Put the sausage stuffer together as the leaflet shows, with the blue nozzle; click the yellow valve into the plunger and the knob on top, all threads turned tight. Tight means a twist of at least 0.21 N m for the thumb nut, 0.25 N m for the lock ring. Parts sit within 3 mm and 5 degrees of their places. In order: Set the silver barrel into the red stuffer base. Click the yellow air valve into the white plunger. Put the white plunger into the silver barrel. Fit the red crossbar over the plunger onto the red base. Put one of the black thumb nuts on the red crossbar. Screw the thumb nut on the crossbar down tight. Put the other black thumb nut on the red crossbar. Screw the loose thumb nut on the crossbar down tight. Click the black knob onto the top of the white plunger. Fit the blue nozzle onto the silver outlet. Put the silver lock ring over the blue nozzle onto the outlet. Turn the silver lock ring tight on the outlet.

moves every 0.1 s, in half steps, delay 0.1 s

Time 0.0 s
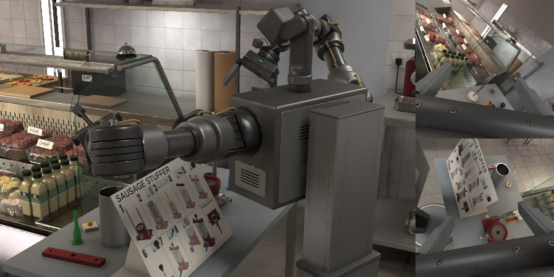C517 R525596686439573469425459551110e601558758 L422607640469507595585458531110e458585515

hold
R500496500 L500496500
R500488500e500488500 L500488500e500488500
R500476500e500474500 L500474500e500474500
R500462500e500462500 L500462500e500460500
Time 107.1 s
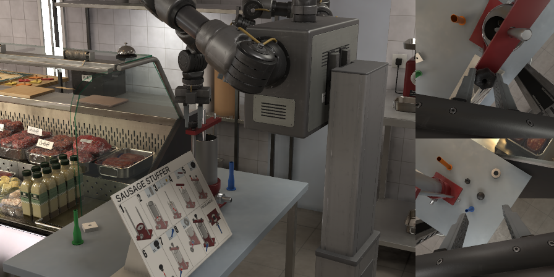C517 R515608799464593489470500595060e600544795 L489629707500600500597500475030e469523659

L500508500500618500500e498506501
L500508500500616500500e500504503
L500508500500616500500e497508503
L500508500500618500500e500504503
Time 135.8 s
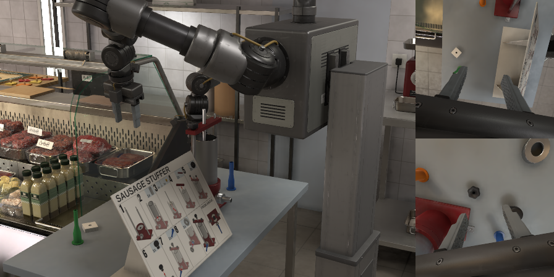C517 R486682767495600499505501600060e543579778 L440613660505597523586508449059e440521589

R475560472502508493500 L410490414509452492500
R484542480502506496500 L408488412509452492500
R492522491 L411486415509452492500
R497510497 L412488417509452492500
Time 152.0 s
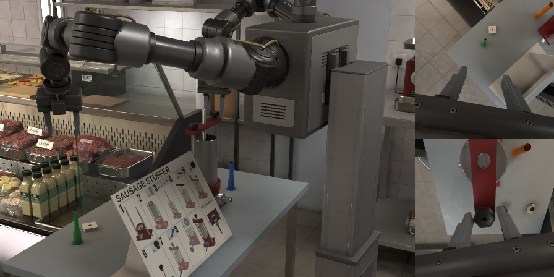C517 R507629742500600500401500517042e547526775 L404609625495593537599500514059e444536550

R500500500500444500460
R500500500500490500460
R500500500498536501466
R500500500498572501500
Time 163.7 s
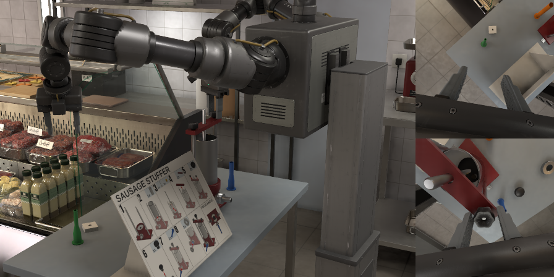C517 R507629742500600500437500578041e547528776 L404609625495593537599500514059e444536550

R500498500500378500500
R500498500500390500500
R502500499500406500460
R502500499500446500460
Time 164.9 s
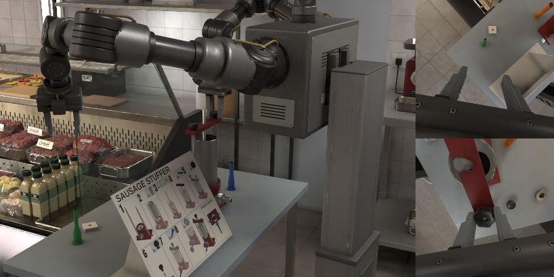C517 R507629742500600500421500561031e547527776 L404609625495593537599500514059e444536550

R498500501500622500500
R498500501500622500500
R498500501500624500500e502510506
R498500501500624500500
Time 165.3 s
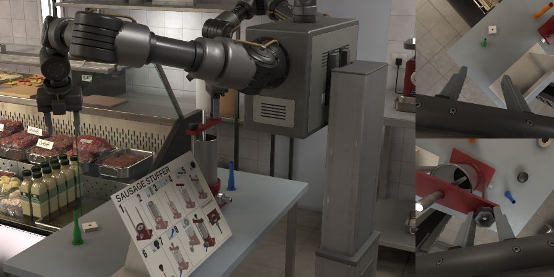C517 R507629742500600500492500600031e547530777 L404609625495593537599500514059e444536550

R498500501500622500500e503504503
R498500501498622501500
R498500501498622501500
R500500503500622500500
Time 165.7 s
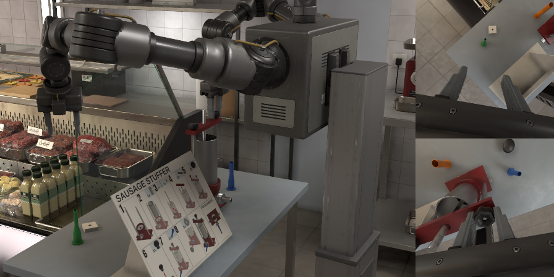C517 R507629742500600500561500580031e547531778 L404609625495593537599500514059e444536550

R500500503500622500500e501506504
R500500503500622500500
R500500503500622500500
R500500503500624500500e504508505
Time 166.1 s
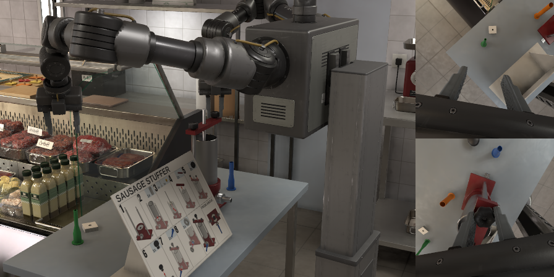C517 R507629742500600500600500499031e547533779 L404608625495593537599500514059e444536550

R500500503500622500500
R500500503500622500500
R500500503500624500500e503506503
R500500503500622500500
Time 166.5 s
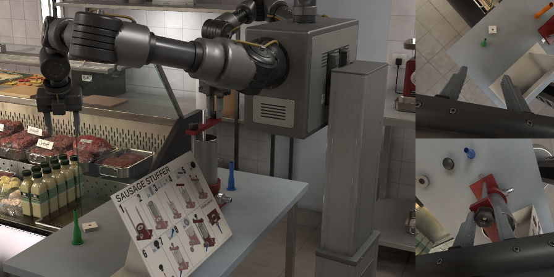C517 R507629742500600500566500425031e548536779 L404609625495593537599500514059e444536550

R501500502500618500500
R501500502500612500500
R501500502500596500500e501502502
R501500502500558500500
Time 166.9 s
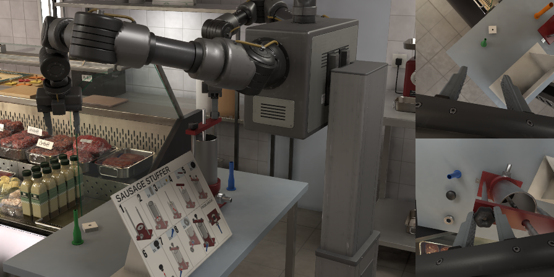C517 R507629742500600500501500400031e548537780 L404609625495593537599500514059e444536550

R501500502500524500500
hold
hold
R501500502500496500511
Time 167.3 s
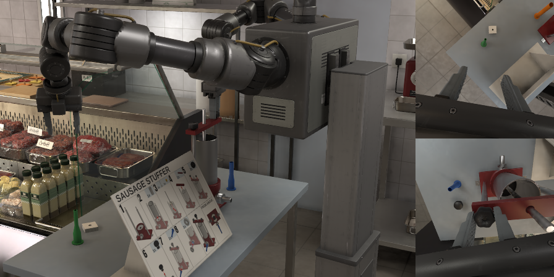C517 R507629742500600500466500406031e548537780 L404609625495593537599500514059e444536550

R501500502500488500500
R501500502500460500500
R501500502500428500500
R500500500500400500500
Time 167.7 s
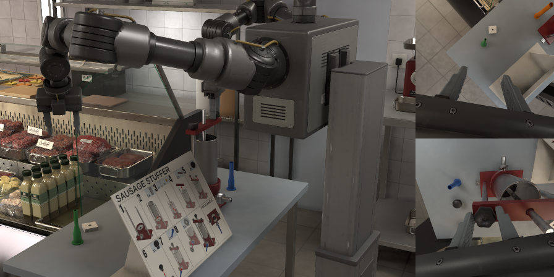C517 R507629742500600500477500403042e548537780 L404609625495593537599500514059e444536550

R499500498500386500500e497490497
R499498498501380502500
R500498500501378502500
R503500500500376500500e499490496
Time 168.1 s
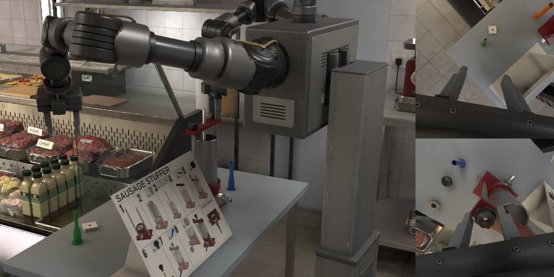C517 R507629742500600500547500412042e548536780 L404609625495593537599500514059e444536550

R501500502500378500500
R500500500500380500500
R500500500500378500500e498490494
R500500500500378500500
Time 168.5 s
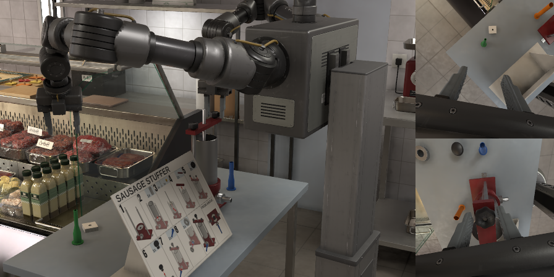C517 R507629742500600500597500476042e548534779 L404609625495593537599500514059e444536550

R500498500501378502500
R502500499501378502500e498488494
R500500500500378500500
R500500500500378500500
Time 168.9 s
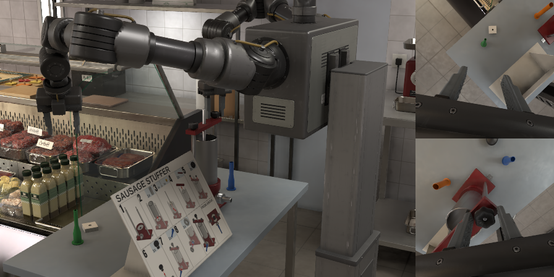C517 R507629742499600500583500556042e548532778 L404609625495593537599500514059e444536550

R500500500500378500500
R500500500500378500500e498488494
R500500500500380500500
R500500500501376502500
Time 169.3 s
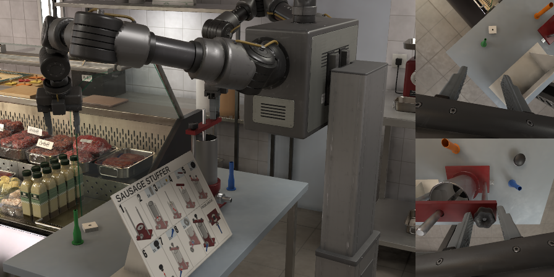C517 R507630742500600500515500599042e547530777 L404609625495593537599500514059e444536550

R502500499501378502500e498488494
R500498500500378500500
R500498500500378500500
R501500502500378500500e499492496
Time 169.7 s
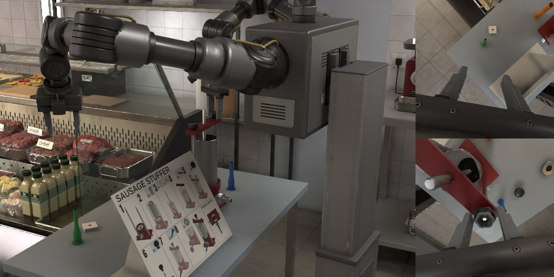C517 R507629742500600500437500578042e547528776 L404609625495593537599500514059e444536550

R501500502500380500500
R500500500500390500500
R500500500500408500460e498490494
R500500500500444500460
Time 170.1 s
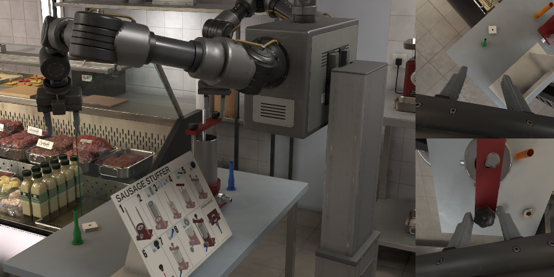C517 R507629742500600500401500517042e547527775 L404609625495593537599500514059e444536550

R500498500500486500460
R500500500500532500500
R500500500500568500500
R500500500500592500500
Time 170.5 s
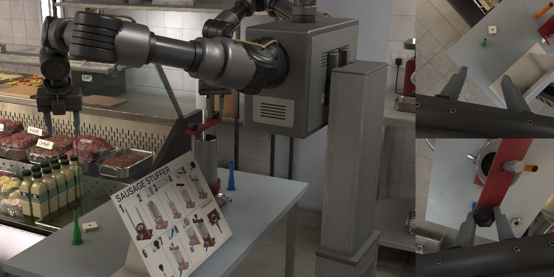C517 R507630742500600500400500492031e546526775 L404609625495593537599500514059e444536550

R500500500500606500500e503504503
R500500500500610500500
R500500500500612500500
R500500500500612500500
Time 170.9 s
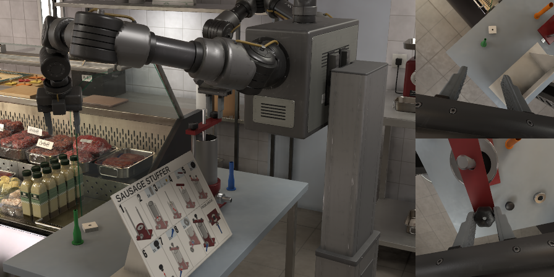C517 R507630742500600500413500548031e547527776 L404609625495593537599500514059e444536550

R498500501500614500500e501508504
R498500501500612500500
R498500501500612500500
R498500501498614501500
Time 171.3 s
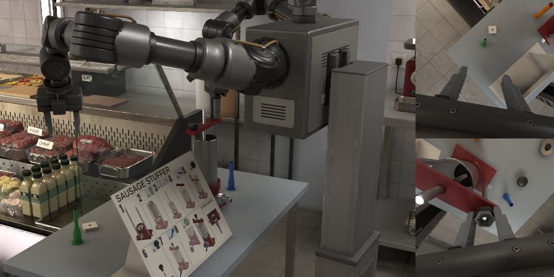C517 R507630742500600500480500598031e547529777 L404609625495593537599500514059e444536550

R498500501498614501500e503504503
R498500501498614501500
R498500501500612500500
R497500503500612500500
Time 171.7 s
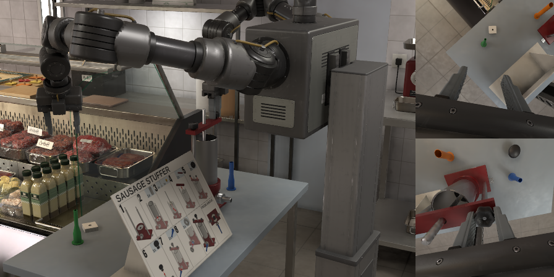C517 R507630741500600500554500584031e547531777 L404609625495593537599500514059e444536550

R498500504498614501500
R498500504500614500500e504504505
R500500503500612500500
R500500503500602500500
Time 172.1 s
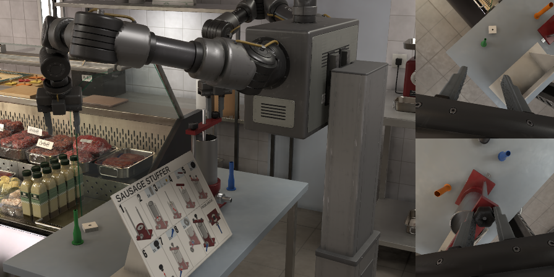C517 R507630741500600500597500523031e548533779 L404609625495593537599500514059e444536550

R500500503500590500500
R500500503500572500500
R500500503500560500500
R501500504500554500500e501500502
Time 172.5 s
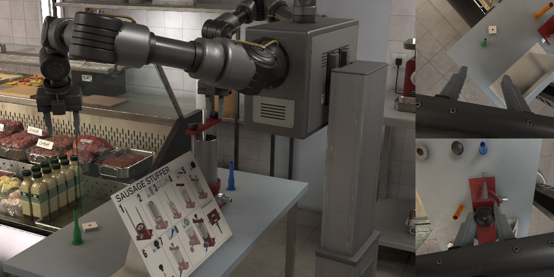C517 R507630741500600500593500463031e548535779 L404609625495593537599500514059e444536550

R501500504500550500500
R501500504500550500500
R501500504500550500500
R503500503500552500500
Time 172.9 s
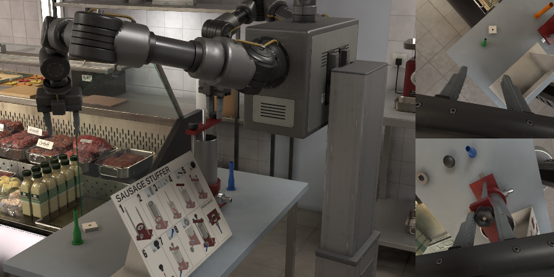C517 R507630741500600500574500433031e548535779 L404609625495593537599500514059e444536550

R501500502500552500500
R501500502500552500500
R501500502500500500500
hold
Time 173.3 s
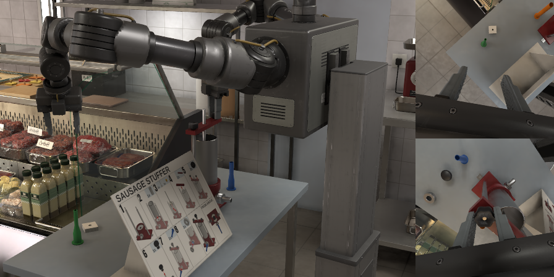C517 R507630741499600500551500414031e548537780 L404609625495593537599500514059e444536550

hold
R500500500
hold
hold
R500500500500504500500
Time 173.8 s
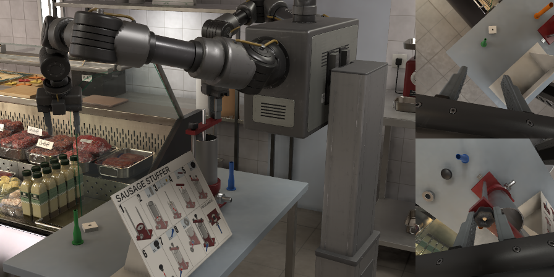C517 R507630742500600500554500416030e548537780 L404609625495593537599500514059e444536550

R500500500500510500500
R500500500500516500500
R500500500500518500500
R500500500500516500500
hold
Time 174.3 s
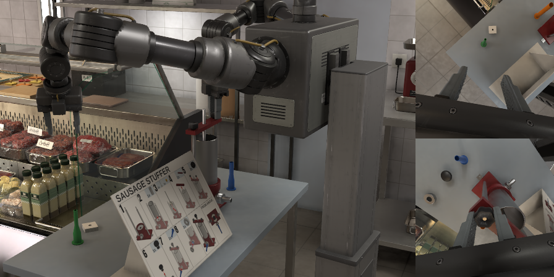C517 R507630742500600500549500413030e548537780 L404609625495593537599500514059e444536550

hold
R500500500500504500512
hold
hold
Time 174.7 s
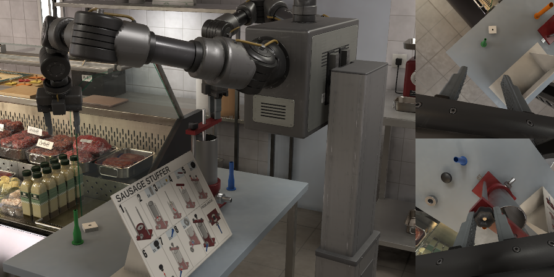C517 R507630742500600500546500411030e548537780 L404609625495593537599500514059e444536550

hold
hold
R500494500500500500500
R500486500500496500500
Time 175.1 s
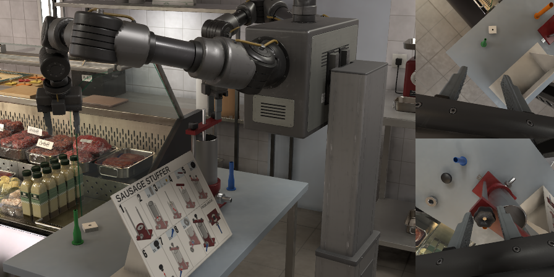C517 R507630742500600500545500411042e548537780 L404609625495593537599500514059e444536550

R501472507500492500500
R501460517503488500530e515458496
R499448534504480499500e526444497
R499444552507470499500e533446499
